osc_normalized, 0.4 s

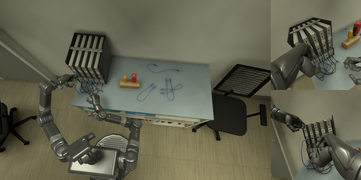R 501 198 190, 39 84 -39, 84 -16 51, 12, tips 17 28 106, 18 66 107, 6 44 75, -10 40 66, -21 39 60. L 570 290 282, 7 -38 -92, -98 15 -14, 11, tips 18 -28 106, 18 -66 108, 6 -43 74, -10 -40 66, -21 -39 60. Base. Camera 153 -239 1354, 35 3 -93, 10 -99 1

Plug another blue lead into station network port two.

[0.000, 0.000, 0.000, 0.000, 0.000, 0.000, 0.75, 0.000, 0.000, 0.000, 0.000, 0.000, 0.000, 0.000, 0.000, 0.000, 0.000, 0.000, 0.000, 0.000, 0.000, 0.000, 0.016, -0.130, 0.130, 0.472, -0.446, -0.404, 0.76, 0.000, 0.000, 0.000, 0.000, 0.000, 0.000, 0.000, 0.000, 0.000, 0.000, 0.000, 0.000, 0.000, 0.000, 0.000, 0.000, 0.000, 0.000]
